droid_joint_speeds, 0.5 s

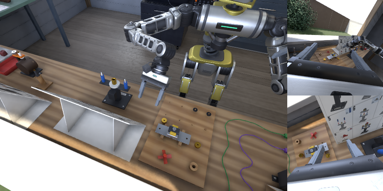R joints 76 54 -68 107 -126 86 62, 544 -278 184, 55 -14 -82, -24 -97 0, 72. L joints 26 26 19 138 -101 80 0, 404 177 364, 66 -75 -7, -74 -66 10, 110. Torso joints 399. Base. Camera 952 -175 716, -61 -19 -77, -30 95 0

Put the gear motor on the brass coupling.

[-0.05, -0.60, -0.21, -0.35, -0.26, -0.12, 0.11, 0.34, 0.00, 0.00, 0.00, 0.00, 0.00, 0.00, 0.00, 0.00, 0.001, 0.000, 0.000, 0.000]
